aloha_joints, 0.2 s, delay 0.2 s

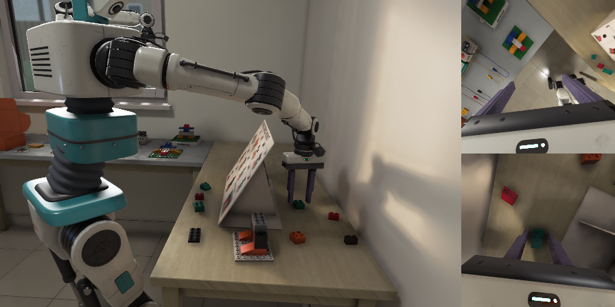R joints 76 45 -100 57 -87 68 -41, 551 -408 31, 0 0 -100, -80 59 0, 54. L joints -27 132 36 95 127 -89 27, 436 339 396, 0 0 -100, 0 -100 0, 128. Torso joints 386. Base. Camera -270 -864 445, 69 67 -27, 70 -72 3
[-0.464, 2.310, 0.634, 1.651, 2.218, -1.553, 0.475, 1.00, 1.329, 0.789, -1.747, 0.994, -1.525, 1.185, -0.723, 0.42, 0.386, 0.000, 0.000, 0.000]

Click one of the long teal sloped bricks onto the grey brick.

[-0.464, 2.310, 0.634, 1.651, 2.218, -1.553, 0.475, 1.00, 1.305, 0.769, -1.745, 0.959, -1.522, 1.168, -0.738, 0.11, 0.386, 0.000, 0.000, 0.000]
